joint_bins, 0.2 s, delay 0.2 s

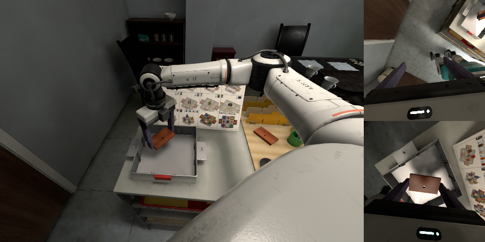R joints 85 39 -92 93 -94 85 41, 491 -189 115, -1 0 -100, 23 -97 0, 99. L joints -1 130 40 100 -40 111 -144, 301 322 497, 0 0 -100, 0 -100 0, 128. Torso joints 402. Base. Head -34 45. Camera 137 -46 574, 59 -40 -70, -57 -82 0

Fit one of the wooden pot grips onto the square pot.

128 120 128 119 129 128 99 171 128 128 128 128 128 128 128 255 128 128 128 128 128 128
